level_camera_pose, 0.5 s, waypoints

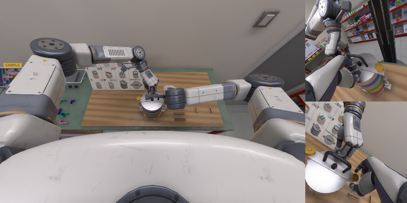R 76 526 287, 0 100 0, 7 0 100, 22, tips 15 21 124, 16 73 126, 6 43 70, -10 41 60, -22 40 55. L -17 535 335, 2 98 -21, -70 16 69, 0, tips 16 -47 120, 23 -54 124, 5 -51 121, -10 -43 56, -22 -41 51. Base. Head 0 63. Camera 719, 0 89 46, 100 0 0
R519632322500600500507500600022t500500500i500500500m500500500r500500500l500500500 L496634334502598479430516569000t500500500i500500500m500500500r500500500l500500500 B500500500 E500500

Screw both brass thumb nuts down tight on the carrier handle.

R519632322501600500424501565022t500499500i500499500m500500504r500500505l501499504 L495638334500598479430515569000t500499500i499503499m500499502l501500500
